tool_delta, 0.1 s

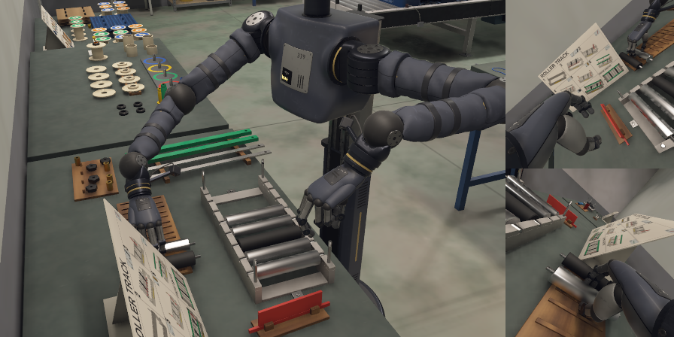R -251 798 1026, 8 97 -23, 33 -24 -91, 34, tips 15 21 125, 24 70 126, 6 70 126, -9 40 66, -21 39 60. L 128 598 839, 0 100 0, 94 0 34, 42, tips 15 -19 125, 24 -75 125, 6 -76 125, -10 -40 66, -22 -39 59. Base. Camera 830, -1 49 87, 100 2 0

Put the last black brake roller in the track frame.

R500501497500500500483t501512497i499494499m500496498r500500497l500500497 L502498501500500502499t500500500i500500500m500500500r500500500l500500500 B500500500
